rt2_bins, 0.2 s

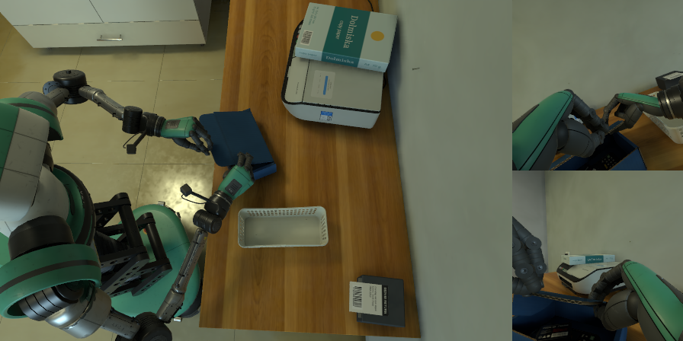R 564 -22 124, 44 74 -52, 80 -6 59, 0, tips 6 40 122, 23 52 122, 7 58 125, -11 43 56, -23 42 50. L 481 22 177, 41 -51 -76, -75 28 -60, 0, tips 13 -43 122, 24 -48 125, 6 -52 126, -10 -41 61, -22 -41 55. Base. Camera 481 -480 1078, 10 38 -92, 90 -43 -8

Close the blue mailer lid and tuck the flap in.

0 128 128 128 128 128 128 255 128 128 128 128 128 128 128 128 128 128 128 128 128 128 128 140 115 125 128 128 130 255 128 128 128 128 128 128 128 128 128 128 128 128 128 128 128 128 128 128
